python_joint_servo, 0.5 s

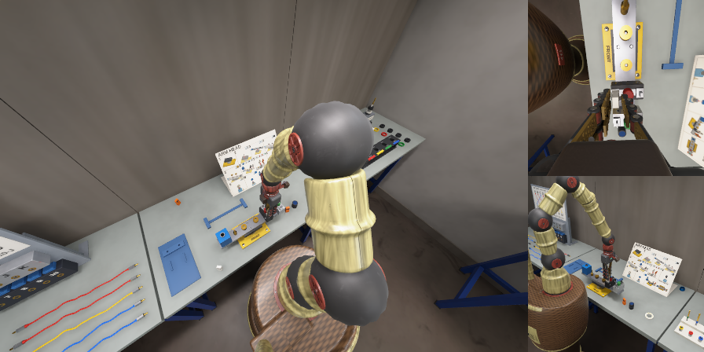R joints 17 -8 40 120 1 27 -108, 368 -102 1031, 0 1 -100, 100 0 0, 21. Torso joints 337. Base. Camera 39 148 1822, 52 -34 -78, -55 -84 0
arm.servo_j([0.302, -0.147, 0.705, 2.102, 0.016, 0.477, -1.885])
arm.gripper.move(0.021)
torso.move(0.337)
base.move(0.000, 0.000, 0.000)

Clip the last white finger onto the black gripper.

arm.servo_j([0.302, -0.149, 0.706, 2.105, 0.016, 0.475, -1.885])
